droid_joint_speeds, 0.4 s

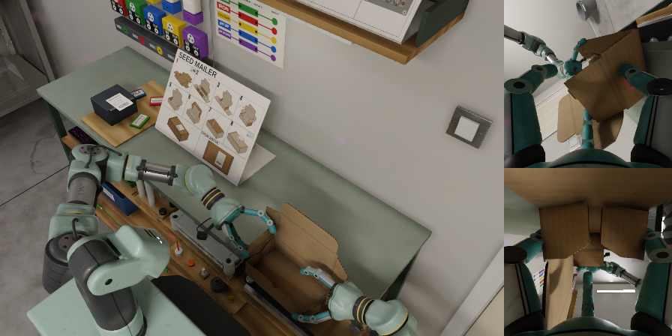R joints 58 48 -78 100 -66 47 36, 465 -61 62, 0 90 -44, -87 22 45, 114, tips 0 -67 146, 67 45 145, -41 23 147. L joints 66 58 -89 104 -43 47 78, 439 108 105, -2 -94 -34, 0 34 -94, 101, tips 0 59 147, 50 -29 147, -51 -29 147. Torso joints 331. Base. Camera -66 -347 1106, 51 47 -72, 68 -73 0

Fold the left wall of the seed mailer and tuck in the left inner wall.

[0.00, 0.00, 0.00, 0.00, 0.00, 0.00, 0.00, 0.26, 0.000, 0.001, 0.000, 0.001, -0.001, -0.001, 0.002, 0.001, 0.000, -0.29, -0.09, 0.22, -0.36, 0.24, 0.40, -0.58, 0.83, 0.000, -0.070, -0.013, -0.081, 0.048, -0.020, 0.081, 0.046, -0.020, 0.000, 0.000, 0.000, 0.000]
